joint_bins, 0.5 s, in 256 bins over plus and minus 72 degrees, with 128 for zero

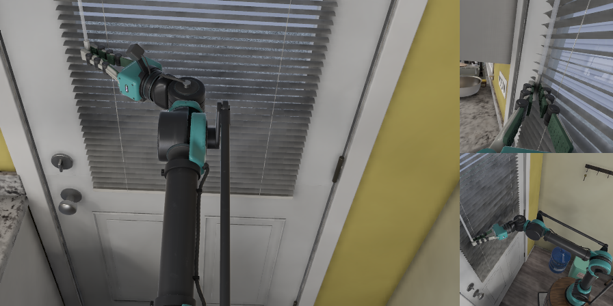R joints -64 4 80 -90 -55 -90, 321 653 1450, -47 88 -1, 88 47 0, 10. Camera 136 -269 2099, 35 60 -72, 89 -46 6

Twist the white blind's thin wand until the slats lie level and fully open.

128 128 127 127 127 128 56
